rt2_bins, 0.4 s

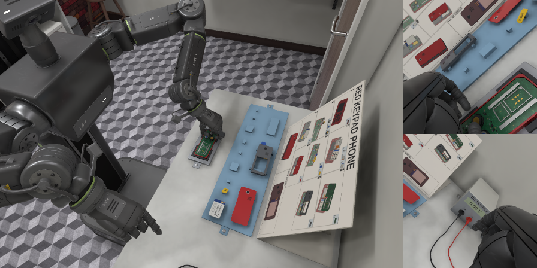R 474 -287 239, 0 0 -100, 100 0 0, 61, tips 13 -11 103, 13 89 104, 5 37 63, -9 34 56, -18 33 50. L 479 117 24, 0 0 -100, -100 3 0, 10, tips 14 -23 90, 14 -56 92, 6 -36 62, -8 -34 55, -18 -33 49. Camera 702 -399 760, -28 55 -78, 93 37 -7

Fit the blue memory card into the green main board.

0 128 128 128 128 128 128 62 128 128 128 128 128 128 128 128 128 128 128 128 128 128 128 152 134 138 128 128 128 219 128 129 128 128 127 127 128 128 128 128 128 128 128 128 128
